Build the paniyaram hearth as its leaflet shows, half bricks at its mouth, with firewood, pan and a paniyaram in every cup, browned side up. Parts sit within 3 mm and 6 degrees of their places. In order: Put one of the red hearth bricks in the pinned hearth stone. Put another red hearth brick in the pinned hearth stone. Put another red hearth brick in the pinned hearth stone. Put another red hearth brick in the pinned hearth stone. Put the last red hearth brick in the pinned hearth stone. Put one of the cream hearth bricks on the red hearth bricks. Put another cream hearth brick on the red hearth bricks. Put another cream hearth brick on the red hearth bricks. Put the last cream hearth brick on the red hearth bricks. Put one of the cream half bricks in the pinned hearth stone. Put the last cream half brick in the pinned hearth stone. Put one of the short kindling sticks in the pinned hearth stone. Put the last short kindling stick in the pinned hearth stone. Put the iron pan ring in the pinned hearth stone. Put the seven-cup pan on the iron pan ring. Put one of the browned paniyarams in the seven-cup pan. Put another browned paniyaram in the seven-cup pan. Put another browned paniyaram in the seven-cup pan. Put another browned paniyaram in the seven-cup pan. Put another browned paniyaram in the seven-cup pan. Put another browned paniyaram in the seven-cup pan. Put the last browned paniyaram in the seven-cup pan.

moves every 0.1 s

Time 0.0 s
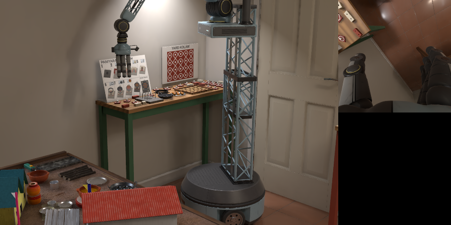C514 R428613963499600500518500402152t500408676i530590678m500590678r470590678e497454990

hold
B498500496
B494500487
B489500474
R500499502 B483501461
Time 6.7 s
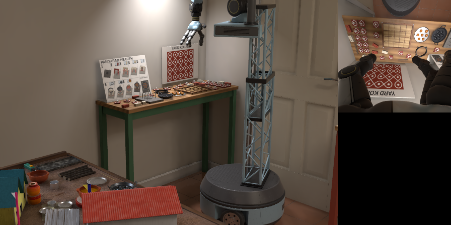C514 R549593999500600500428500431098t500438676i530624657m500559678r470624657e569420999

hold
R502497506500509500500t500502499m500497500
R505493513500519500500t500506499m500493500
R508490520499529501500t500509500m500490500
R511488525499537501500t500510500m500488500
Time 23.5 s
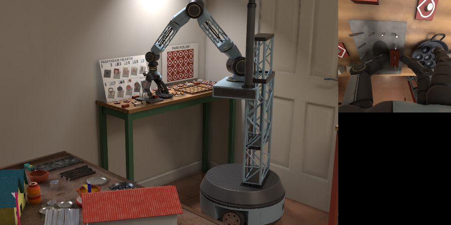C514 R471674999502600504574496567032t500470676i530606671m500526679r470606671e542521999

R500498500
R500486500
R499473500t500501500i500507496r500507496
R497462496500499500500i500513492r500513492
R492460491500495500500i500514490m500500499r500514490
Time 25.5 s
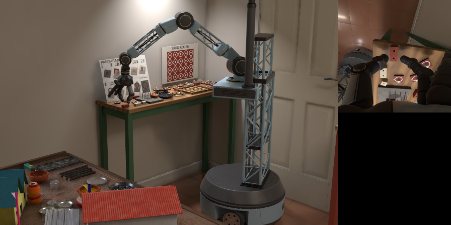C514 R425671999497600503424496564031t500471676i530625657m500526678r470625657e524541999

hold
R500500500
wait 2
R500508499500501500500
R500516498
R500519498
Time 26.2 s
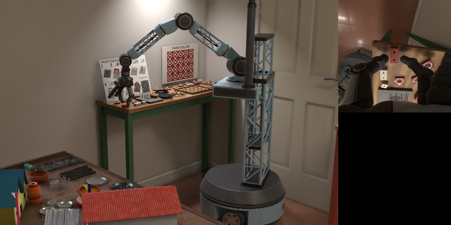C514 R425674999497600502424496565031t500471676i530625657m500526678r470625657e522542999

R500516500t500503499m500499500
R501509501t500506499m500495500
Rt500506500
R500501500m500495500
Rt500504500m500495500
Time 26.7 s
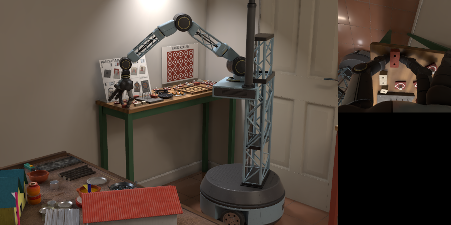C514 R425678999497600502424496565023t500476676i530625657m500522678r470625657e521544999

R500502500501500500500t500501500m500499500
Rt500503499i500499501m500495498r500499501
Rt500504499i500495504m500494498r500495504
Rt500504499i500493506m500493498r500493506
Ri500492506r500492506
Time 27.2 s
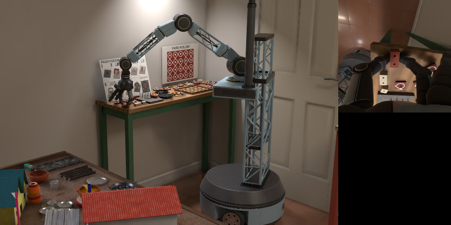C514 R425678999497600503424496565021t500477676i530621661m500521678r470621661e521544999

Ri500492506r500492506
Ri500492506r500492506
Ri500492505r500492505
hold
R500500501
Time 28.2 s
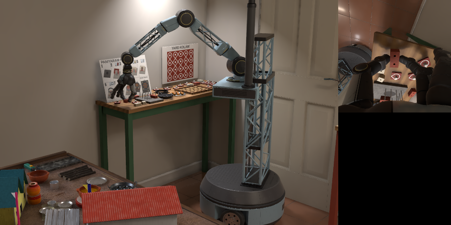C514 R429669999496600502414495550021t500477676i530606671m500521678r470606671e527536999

R530487537499462500500
R531489538499460499500
R532490539500460499500
R532490538500460499500
R532490538500461499500
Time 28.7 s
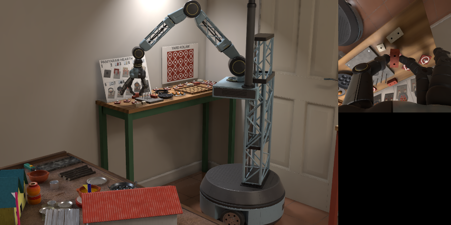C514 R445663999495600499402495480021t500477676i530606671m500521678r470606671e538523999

R530490539499463499500
R529492536499466499500
R521498526500474499500
R511503514500483499500
R503504504500492499500
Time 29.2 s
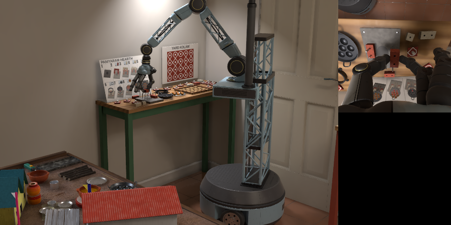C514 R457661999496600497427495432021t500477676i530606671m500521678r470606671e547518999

hold
hold
hold
hold
hold
hold
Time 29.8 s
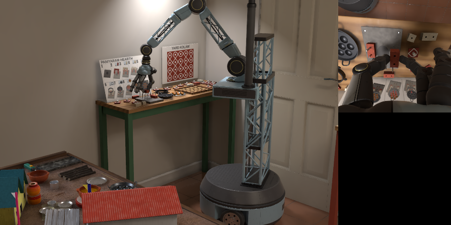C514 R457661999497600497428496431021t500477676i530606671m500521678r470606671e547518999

R502500500500500501500
R503500500
R502501500500501501500
R500502500
R500503500
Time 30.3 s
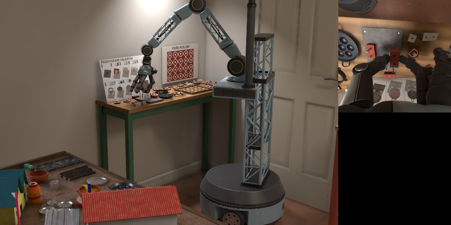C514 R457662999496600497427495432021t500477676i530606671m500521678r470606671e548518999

R500503500
R500503500
hold
hold
hold
hold
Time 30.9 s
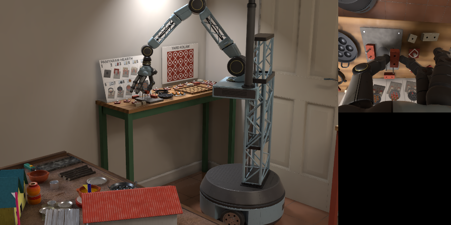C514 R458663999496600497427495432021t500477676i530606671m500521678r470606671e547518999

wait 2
R500503500
R501507500
R501510500
R500511500
R500515500
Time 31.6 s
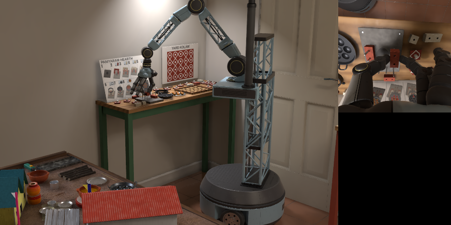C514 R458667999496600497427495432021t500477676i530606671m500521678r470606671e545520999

R500518500
R500517500
R500513500
R501507500
hold
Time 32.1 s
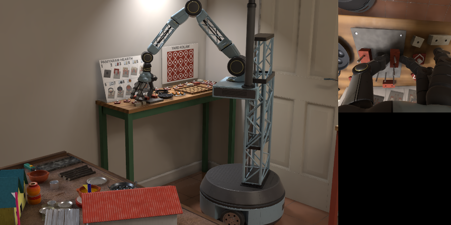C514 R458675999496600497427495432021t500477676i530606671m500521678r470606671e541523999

hold
Rt500503499m500495498
Rt500501500m500498500
Rt500499500m500501500
hold
Rt500498500m500501500
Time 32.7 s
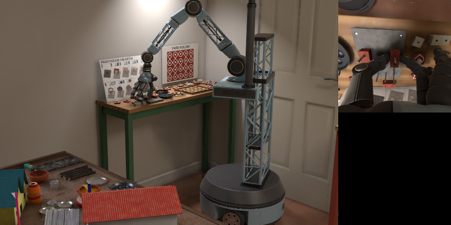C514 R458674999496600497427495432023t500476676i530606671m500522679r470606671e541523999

Rm500501500
Rt500496500m500503500
Rt500495500m500504500
Rt500494500
hold
hold
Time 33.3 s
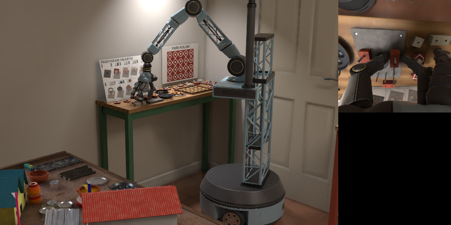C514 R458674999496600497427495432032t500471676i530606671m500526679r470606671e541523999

hold
R500498500
R500487500
R501474502500499500500t500501500i500506496r500506496
R508466511500496500500t500502500i500512492r500512492
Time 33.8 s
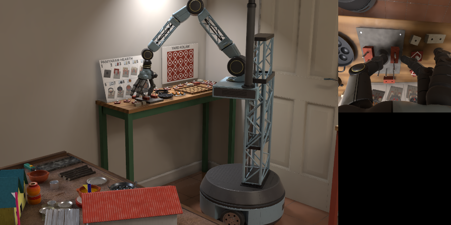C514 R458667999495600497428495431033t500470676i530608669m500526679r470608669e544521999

R515467523500493499500i500515490r500515490
R524479538499490499500i500512491r500512491
R531493547498487498500t500501500i500508493r500508494
R534502553498486498500r500505496
R534503553498485498500i500503497
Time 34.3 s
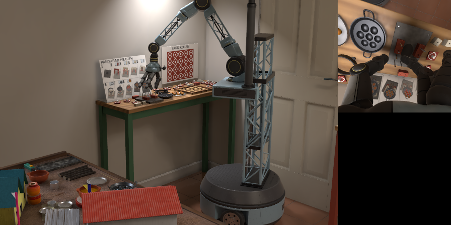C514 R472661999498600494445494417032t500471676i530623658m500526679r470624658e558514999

R535504552499485497500
R534504552499486497500
R534505552499486497500r500501499
R534504552499486498500
R534504552500485498500
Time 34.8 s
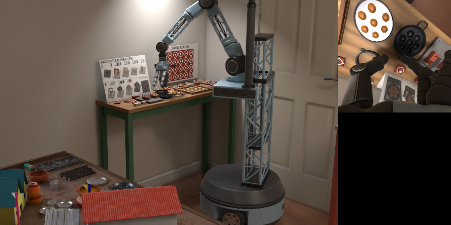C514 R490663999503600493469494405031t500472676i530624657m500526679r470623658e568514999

R534504552500485497500r500502498
R534504551500486497500
R534504552500486497500
R534503552500486498500
R534504551501485498500
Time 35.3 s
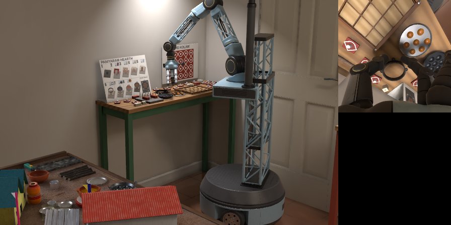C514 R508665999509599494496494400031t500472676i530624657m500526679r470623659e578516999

R534504551501485498500
R534504551501486497500
R534504552501486497500
R534504552501486497500
R534504551501486498500
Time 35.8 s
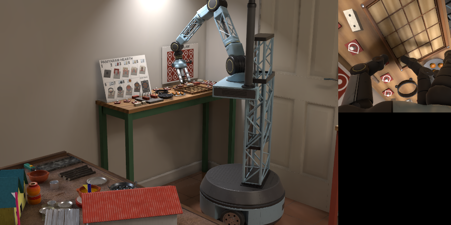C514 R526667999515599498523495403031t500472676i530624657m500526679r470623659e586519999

R534504551501485498500
R535504551502485498500
R534504552502486498500
R534504551502486498500
R534505551502486498500
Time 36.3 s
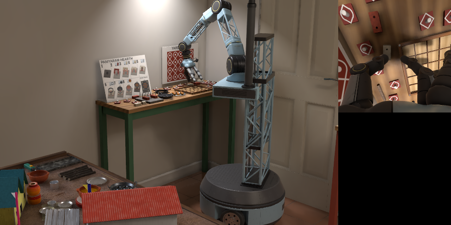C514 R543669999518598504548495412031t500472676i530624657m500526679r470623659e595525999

R534504550502486498500
R532504547502486498500
R525503538502489499500
R517502527502493499500
R508500514502496500500
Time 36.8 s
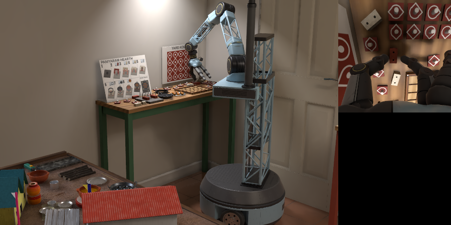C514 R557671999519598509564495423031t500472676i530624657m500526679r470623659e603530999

R502500504
hold
hold
hold
hold
R500507500
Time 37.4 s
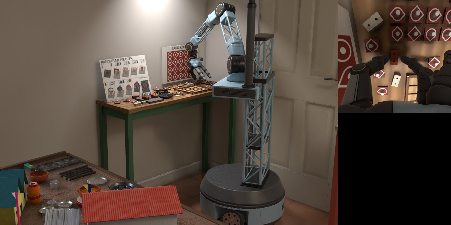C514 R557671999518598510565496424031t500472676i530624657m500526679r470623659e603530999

R500515500
R500518500
R500515500t500501500m500497499r500502498
R501509500t500505500m500494499
hold
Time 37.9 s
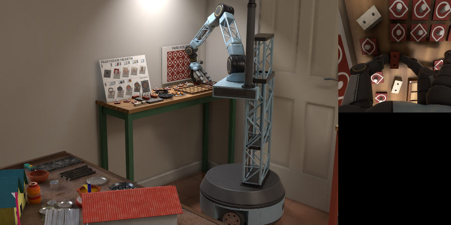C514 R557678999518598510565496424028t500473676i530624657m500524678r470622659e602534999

Rm500495500
Rt500505500m500496500
Rt500501500m500499500
Rt500503499i500497503m500495498r500500499
Ri500494505r500497503
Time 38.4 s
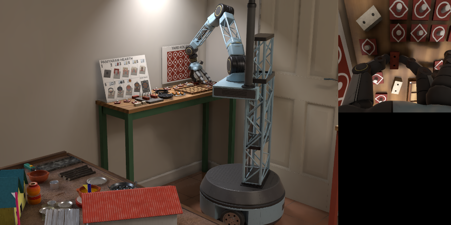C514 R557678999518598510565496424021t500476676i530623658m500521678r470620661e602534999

Rt500505499i500493506m500493498r500495504
Ri500492506r500496503
Ri500492506
Ri500492506r500495503
Ri500492505r500495503
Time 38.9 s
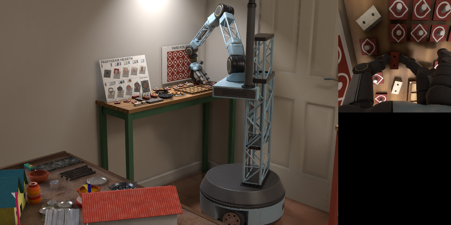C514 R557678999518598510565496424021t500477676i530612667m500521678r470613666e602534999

Ri500493505r500495504
R500498499i500495503r500494504
R499487499
R496475495500501499500r500500499
R485474480500506499500r500500499
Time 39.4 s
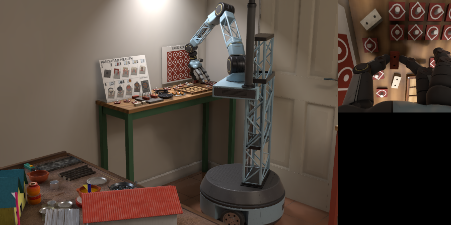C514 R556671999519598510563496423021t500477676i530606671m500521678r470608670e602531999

R473481464500512500500r500499500
R465489454500516500500
R463494451500517500500e479490483
R462496450499516500500
R463496450499516499500
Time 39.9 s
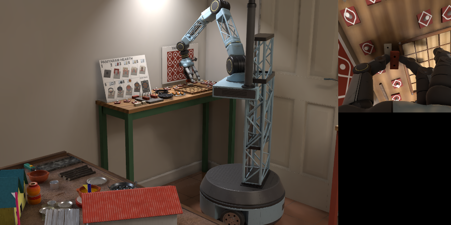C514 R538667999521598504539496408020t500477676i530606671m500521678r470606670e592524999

R463496449499517499500
R462496449499517500500
R463496450499517500500
R463496450500516500500
R463496450500516500500
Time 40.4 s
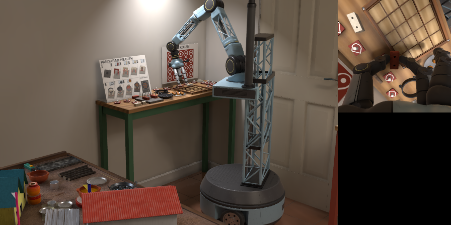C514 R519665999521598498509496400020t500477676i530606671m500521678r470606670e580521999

R463496450499517500500
R463496450499517500500
R463496450499516500500
R463496450499516501500
R463496451500517501500
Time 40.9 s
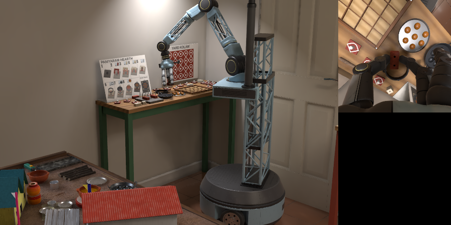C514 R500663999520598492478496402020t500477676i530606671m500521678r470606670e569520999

R463496451500517500500
R463496450499516500500
R463496450499516501500
R463496450499517501500
R463496449500517500500
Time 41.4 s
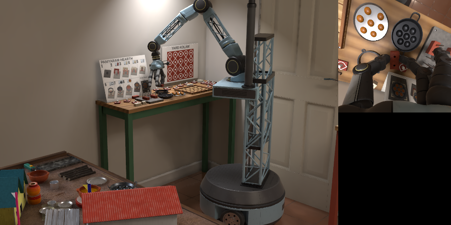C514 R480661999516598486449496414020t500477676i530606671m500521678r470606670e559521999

R463497450500516500500
R464497451500515501500
R467497454499514501500
R475500465499511501500
R483504478500508501500
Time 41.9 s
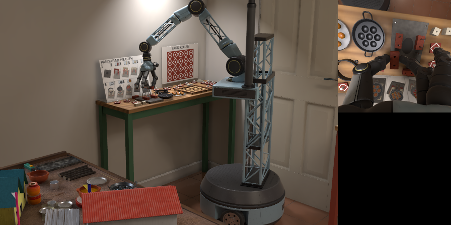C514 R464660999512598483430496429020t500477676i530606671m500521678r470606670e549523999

R492505490500505501500
hold
hold
hold
hold
hold
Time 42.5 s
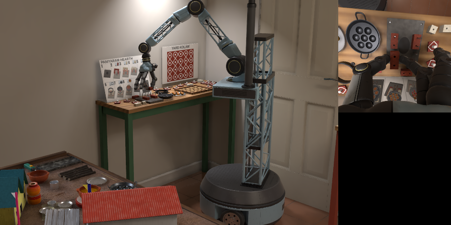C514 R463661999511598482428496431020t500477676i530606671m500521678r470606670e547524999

hold
R501499499501501501500
R502499499502502502500
R502500499502501502500
R501502500
R499504500
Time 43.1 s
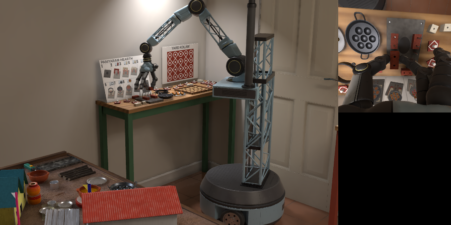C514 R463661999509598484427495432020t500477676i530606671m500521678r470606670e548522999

R500504500
hold
hold
hold
hold
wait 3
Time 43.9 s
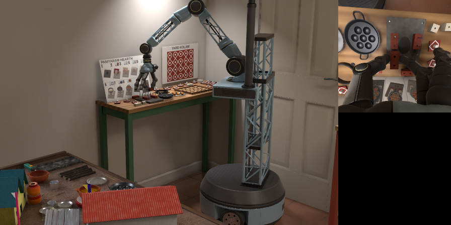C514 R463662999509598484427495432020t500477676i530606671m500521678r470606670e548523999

R500504500
R500508500500501499500
R500510500
R500511500
R501514500
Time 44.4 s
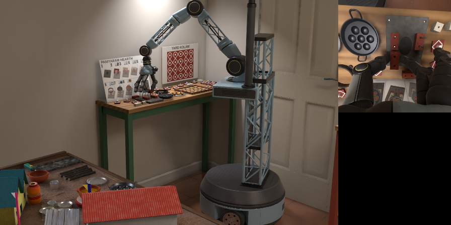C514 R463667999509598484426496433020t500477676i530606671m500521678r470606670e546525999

R501518500
R501518500
R501514500
R500507499
hold
